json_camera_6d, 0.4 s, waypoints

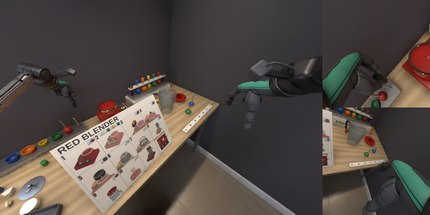R 249 17 356, -1 78 63, 0 -63 78, 96, tips 15 -12 123, 23 106 124, 6 106 125, -10 40 66, -21 39 60. L -493 -42 592, 0 77 63, 45 57 -69, 14, tips 15 -31 124, 24 -60 126, 6 -60 125, -10 -43 56, -22 -41 51. Base. Head 0 36. Camera 574, 0 -78 -63
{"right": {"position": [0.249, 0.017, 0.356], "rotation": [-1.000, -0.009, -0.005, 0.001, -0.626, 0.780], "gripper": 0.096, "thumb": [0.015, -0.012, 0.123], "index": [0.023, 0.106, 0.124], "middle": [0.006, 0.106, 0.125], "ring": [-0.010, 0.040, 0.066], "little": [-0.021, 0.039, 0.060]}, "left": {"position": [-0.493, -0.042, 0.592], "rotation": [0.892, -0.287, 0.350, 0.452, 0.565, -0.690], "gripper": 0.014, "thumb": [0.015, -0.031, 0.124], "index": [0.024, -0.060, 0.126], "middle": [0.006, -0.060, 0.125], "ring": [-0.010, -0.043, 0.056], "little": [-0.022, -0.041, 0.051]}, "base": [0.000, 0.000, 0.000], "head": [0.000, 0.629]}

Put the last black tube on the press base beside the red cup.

{"right": {"position": [0.249, 0.017, 0.356], "rotation": [-1.000, -0.009, -0.005, 0.001, -0.626, 0.780], "gripper": 0.096, "thumb": [0.015, -0.012, 0.123], "index": [0.023, 0.106, 0.124], "middle": [0.006, 0.106, 0.125], "ring": [-0.010, 0.040, 0.066], "little": [-0.021, 0.039, 0.060]}, "left": {"position": [-0.544, 0.014, 0.622], "rotation": [0.851, -0.353, 0.388, 0.524, 0.543, -0.656], "gripper": 0.000, "thumb": [0.015, -0.038, 0.123], "index": [0.023, -0.058, 0.125], "middle": [0.005, -0.056, 0.123], "ring": [-0.010, -0.043, 0.056], "little": [-0.021, -0.041, 0.051]}, "base": [0.000, 0.000, 0.000], "head": [-0.003, 0.626]}
